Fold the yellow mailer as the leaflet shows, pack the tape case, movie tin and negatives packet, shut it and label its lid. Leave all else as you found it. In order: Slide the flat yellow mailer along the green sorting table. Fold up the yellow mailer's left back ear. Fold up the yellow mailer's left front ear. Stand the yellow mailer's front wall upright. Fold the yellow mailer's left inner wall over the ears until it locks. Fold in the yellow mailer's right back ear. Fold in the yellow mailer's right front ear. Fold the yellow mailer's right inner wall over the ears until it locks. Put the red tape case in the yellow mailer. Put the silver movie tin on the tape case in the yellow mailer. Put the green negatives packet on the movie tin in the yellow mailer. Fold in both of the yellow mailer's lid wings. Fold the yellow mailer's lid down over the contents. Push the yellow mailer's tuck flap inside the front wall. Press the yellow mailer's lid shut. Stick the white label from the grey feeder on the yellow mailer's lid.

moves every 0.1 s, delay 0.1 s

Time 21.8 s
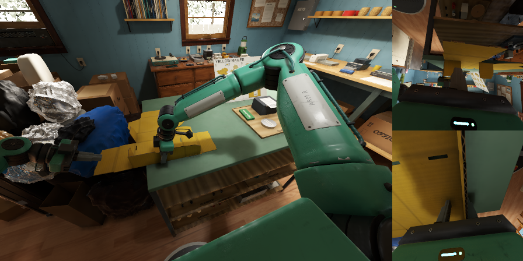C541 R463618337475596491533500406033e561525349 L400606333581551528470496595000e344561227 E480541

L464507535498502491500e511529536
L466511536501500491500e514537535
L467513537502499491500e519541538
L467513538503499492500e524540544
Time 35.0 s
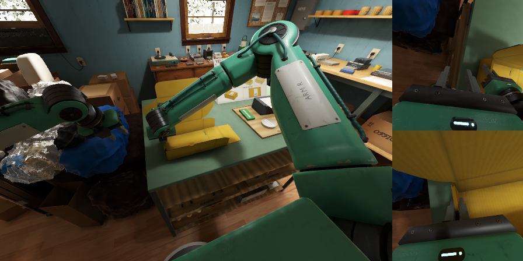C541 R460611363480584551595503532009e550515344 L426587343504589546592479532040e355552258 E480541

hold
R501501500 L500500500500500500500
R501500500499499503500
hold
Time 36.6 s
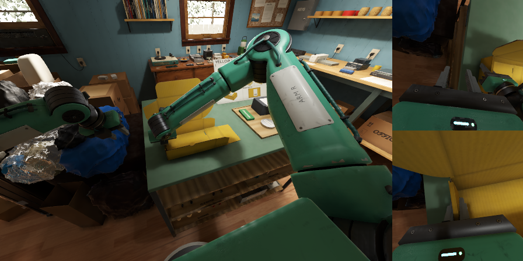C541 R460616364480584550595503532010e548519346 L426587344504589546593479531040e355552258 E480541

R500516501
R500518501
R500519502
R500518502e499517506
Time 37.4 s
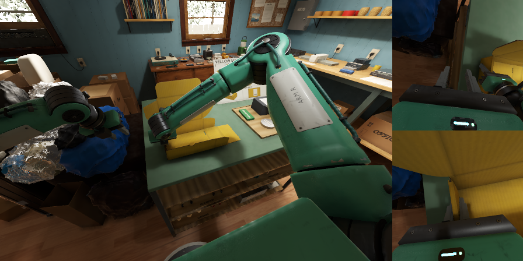C541 R460617364481585549595503532010e548520347 L426587344504589546593479531040e354552259 E480541

R500517502502500501500
hold
hold
R500518502502500502500
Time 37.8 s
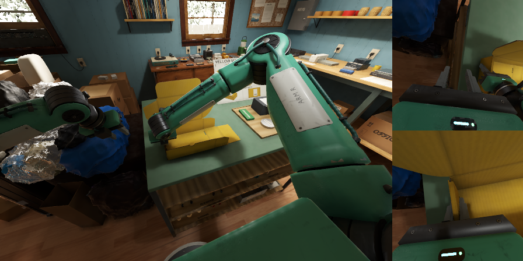C541 R460617364481585549595503533010e548520347 L426587344504589546593479531040e354552259 E480541

R500519503
hold
R501519503
hold
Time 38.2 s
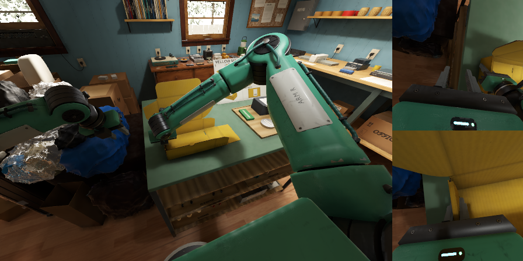C541 R460617364481585549594503533010e548521348 L426587344504589546593479531040e354552259 E480541

hold
R500519503
hold
hold
R500514503503500502516
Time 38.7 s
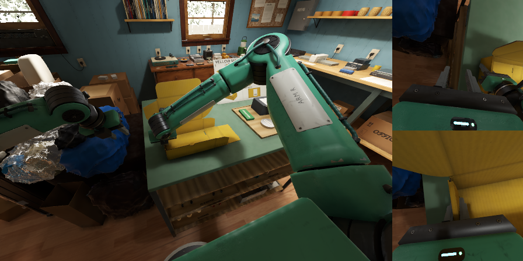C541 R460617364481585549594503533010e548521348 L426587344504589546593479531040e354552259 E480541

R501506502502500501500
R503486499501500500500
R505463495500500499500e509478491
R506446490499500498500e513468487
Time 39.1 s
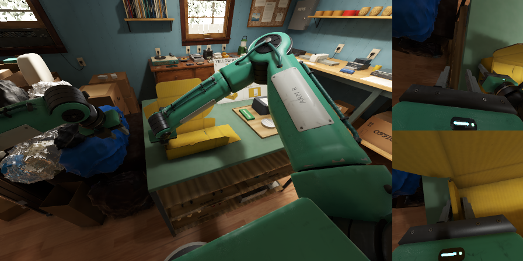C541 R461613362482586547595502533026e552516344 L426587343505589546593479531040e355552257 E480541

R510445489497500498500e519472487 L505498498
R522462496492499503500e541489494 L520503507499500503500e514495523
R536480505488498510500e566508500 L538508517498500507500e529492543
R549492512485498514500e582523501 L550509522498500509500e539491553
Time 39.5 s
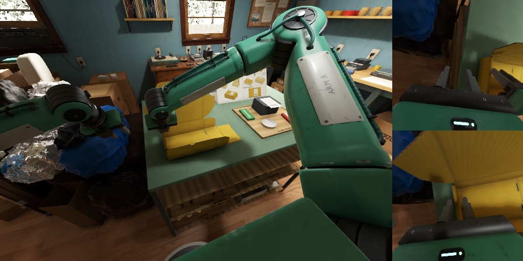C541 R467594360480590540594506533026e570510342 L431587346502589545593482531040e361550267 E480541

R553497513484498516500e586533496 L552508521498500509500e544493551
R552498511484498516500e582538489 L548507519498499508500e546494547
R550497512484498516500 L545509518498500507500e547496542
R549498515486498515500 L537514515498500506500
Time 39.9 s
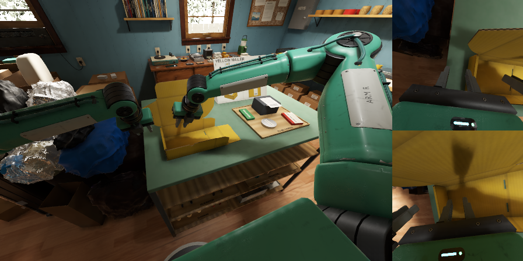C541 R487593365459589518589534531026e603525337 L451591355491590542594495533040e379547286 E480541

R549500519488499514500 L527520511499500504500
R548501521490500513500 L515528506
R547501523491500513500 L506533501
R546501523491500514500e530528479 L502536499500500500500
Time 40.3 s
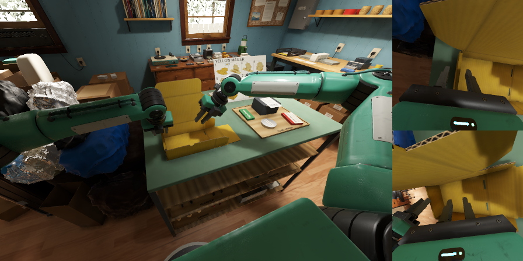C541 R507593374441581503579556524026e624541328 L461601359486591540595500532040e387552293 E480541

R547502524490500514500e523523482 L502534499e504517503
R544503526490500513500e515521488 L502521500
R539505529491501513500e506517496 L500507500
R526511535493502512500
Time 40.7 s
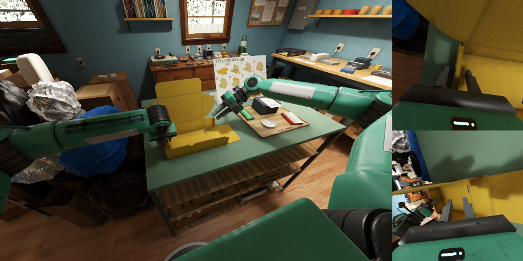C541 R526594386427568493566573514026e632550322 L462612360486591540595500532040e388556293 E480541

R511519540495504511500
R495526535497504508500
R486528524498504506500e481520520
R487517511e487515513 L500499498
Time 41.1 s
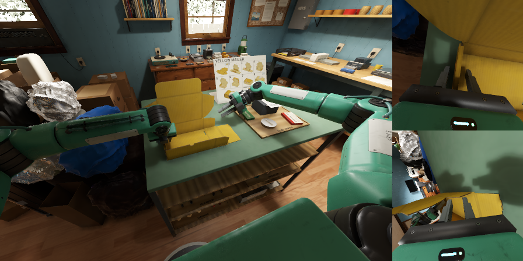C541 R530602401417556492556583506026e625556328 L462612360486591540595500532040e388556293 E480541

R495506502e494507505
R499498499e498501502
Re498501502
hold
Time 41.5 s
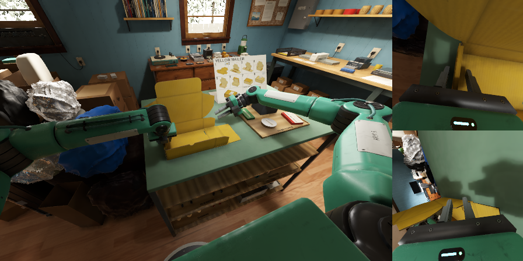C541 R528605403416554493554584504026e624557330 L462612359486591540595500532040e388556293 E480541

hold
L498499499
R499499498 L498499498
L498499498
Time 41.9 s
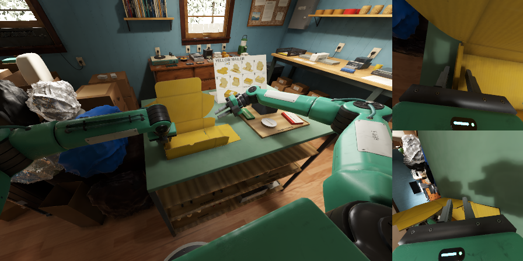C541 R528605403416554493554584504026e624557329 L461612359486591540595500532040e387556293 E480541

hold
hold
hold
R499498499500500500495 L500499496500500500495
R497499498 L500498492500499500500
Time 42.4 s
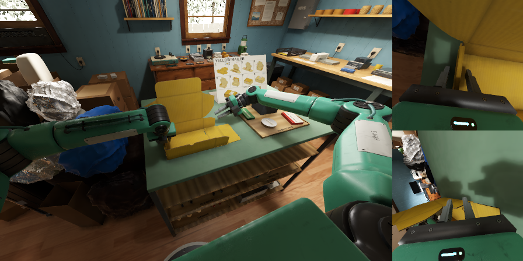C541 R528605403416554493554584504026e624557329 L461612359486591540595500532040e387556293 E480541

R488501493500499500495e496508504 L501498490500499500495e500501501
R478504489501498500500e494510505 L501498491500499500500e499498500
R473505486501498500495 L500499494500499500495
R474504485 L499499497
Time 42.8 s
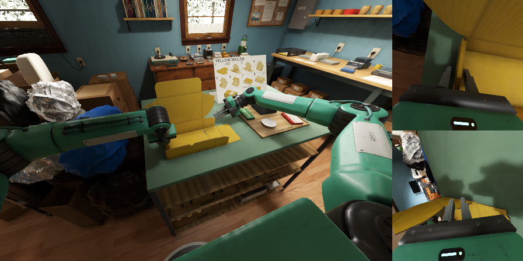C541 R522607400416554492554584506010e623560331 L462612356486591540594500534026e387556293 E480541

R487503479502502498497 L499499498500500500495
R499501472505505495500
R502499469508508493497 L500498499501500500495
R495499470509510492500
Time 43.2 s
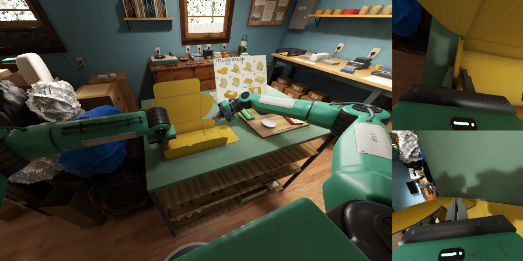C541 R518608391419558498558581507000e629558325 L462612356485591540594500534017e387556292 E480541

R487500474510511490500e507481492 L500499499500500500495
R481500478510511489500
R475499484511510489500 L500500499500500500497
R472499490511509489500
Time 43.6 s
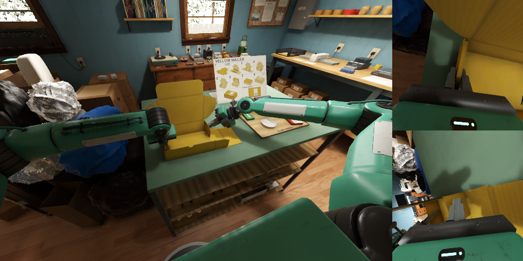C541 R513609381429568519570571508000e629550324 L462612356486591540594500534011e387556293 E480541

R469498499508507489500 L499499500500500500497
R471498506506504490500e466483527 L500499500
R480498507503502494500e474487519 L500499499
R495499501500500498500e491495506
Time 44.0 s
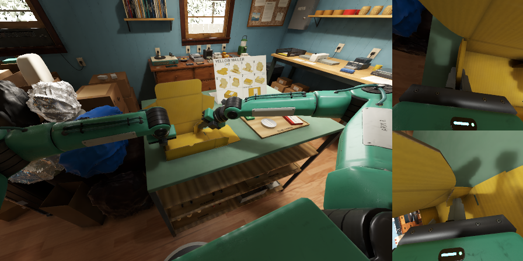C541 R501609381441574532580559510000e618543333 L462612356485591540594500534009e387556293 E480541

R517500493494495500500
R535500487489489500500
R547499486486485499500
R552499485484484499500
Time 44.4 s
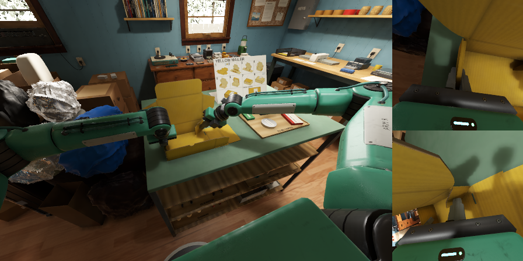C541 R510608379439577519580560511000e627546326 L462612356485590540594500534009e387556293 E480541

R555498486482483499500
R557497486482483499500
R553497479483483498500
R547498470483484498500e510502488
